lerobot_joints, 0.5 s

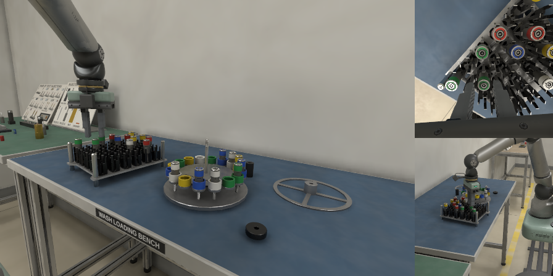R joints -54 19 -16 100 6 62 -5, 409 325 114, 0 0 -100, 66 -75 0, 27. Torso joints 436. Camera 63 -293 243, 82 53 -21, 55 -84 3
{"j1.pos": -54.4, "j2.pos": 19.1, "j3.pos": -16.1, "j4.pos": 99.8, "j5.pos": 6.0, "j6.pos": 61.7, "j7.pos": -5.1, "grip.pos": 24, "t1.pos": 436.4}

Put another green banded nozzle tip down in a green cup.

{"j1.pos": -55.8, "j2.pos": 20.7, "j3.pos": -18.0, "j4.pos": 101.7, "j5.pos": 7.4, "j6.pos": 58.4, "j7.pos": -6.3, "grip.pos": 24, "t1.pos": 436.4}
